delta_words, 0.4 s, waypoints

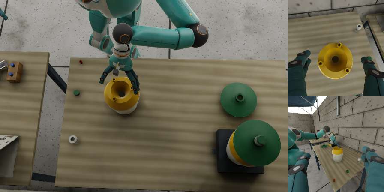R -530 931 699, 81 7 -57, -57 -3 -82, 126, tips 0 -75 146, 12 74 147, -12 74 147. L -146 1096 413, -14 86 -48, -96 -1 27, 126, tips 0 74 146, 12 -72 147, -12 -73 147. Base. Camera 1318, -4 95 32, 100 4 0

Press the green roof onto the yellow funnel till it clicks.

R down 1 tipaway 0 L right 5 up 1 near 1 tipaway 0t500496500i500504500m500504500
